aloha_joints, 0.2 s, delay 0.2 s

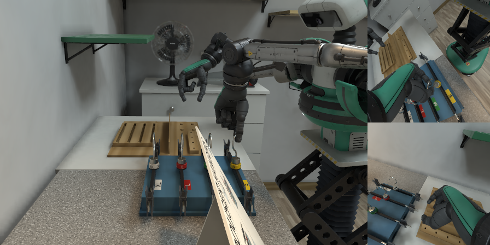R joints 71 43 -50 121 58 -81 76, 484 -34 202, 1 47 -88, 100 -1 1, 20, tips 15 23 124, 15 71 125, 6 43 74, -10 40 66, -21 39 59. L joints 129 62 -114 119 117 -75 -38, 379 190 150, -1 35 -93, 0 94 35, 0, tips 16 -37 123, 16 -56 124, 6 -44 66, -10 -40 59, -21 -40 53. Torso joints 273. Base. Camera 553 926 421, -4 -95 -30, -100 4 2
[2.257, 1.078, -1.997, 2.076, 2.037, -1.315, -0.657, 0.00, 0.016, -0.037, 0.123, 0.016, -0.056, 0.124, 0.006, -0.044, 0.066, -0.010, -0.040, 0.059, -0.021, -0.040, 0.053, 1.239, 0.747, -0.876, 2.113, 1.012, -1.418, 1.323, 0.20, 0.015, 0.023, 0.124, 0.015, 0.071, 0.125, 0.006, 0.043, 0.074, -0.010, 0.040, 0.066, -0.021, 0.039, 0.059, 0.273, 0.000, 0.000, 0.000]

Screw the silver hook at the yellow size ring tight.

[2.161, 1.011, -1.897, 2.012, 2.142, -1.506, -1.391, 0.05, 0.015, -0.033, 0.124, 0.015, -0.062, 0.125, 0.006, -0.044, 0.069, -0.010, -0.041, 0.061, -0.021, -0.040, 0.056, 1.240, 0.747, -0.875, 2.113, 1.014, -1.419, 1.323, 0.20, 0.015, 0.023, 0.124, 0.015, 0.071, 0.125, 0.006, 0.043, 0.074, -0.010, 0.040, 0.066, -0.021, 0.039, 0.059, 0.272, 0.000, 0.000, 0.000]
